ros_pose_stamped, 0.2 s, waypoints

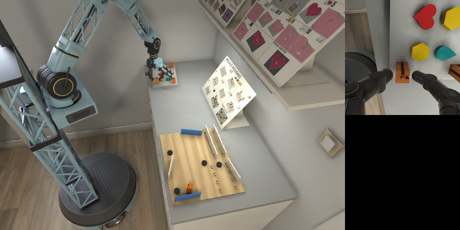R 684 134 72, 4 -2 -100, 86 -51 4, 35, tips 0 -30 176, 30 124 158, 0 28 178, -30 124 157. Camera 50 -967 966, 41 57 -71, 82 -57 1
pose: {position: {x: 0.6840, y: 0.1340, z: 0.0719}, orientation: {x: 0.869, y: 0.495, z: 0.012, w: 0.016}}
gripper: {position: 0.0355}
thumb: {thumb_x: 0.0000, thumb_y: -0.0305, thumb_z: 0.1756}
index: {index_x: 0.0303, index_y: 0.1237, index_z: 0.1579}
middle: {middle_x: 0.0000, middle_y: 0.0283, middle_z: 0.1776}
ring: {ring_x: -0.0303, ring_y: 0.1244, ring_z: 0.1573}

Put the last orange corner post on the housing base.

pose: {position: {x: 0.6837, y: 0.1332, z: 0.0727}, orientation: {x: 0.869, y: 0.495, z: 0.012, w: 0.016}}
gripper: {position: 0.0357}
thumb: {thumb_x: 0.0000, thumb_y: -0.0303, thumb_z: 0.1755}
index: {index_x: 0.0303, index_y: 0.1244, index_z: 0.1570}
middle: {middle_x: 0.0000, middle_y: 0.0287, middle_z: 0.1776}
ring: {ring_x: -0.0303, ring_y: 0.1239, ring_z: 0.1583}
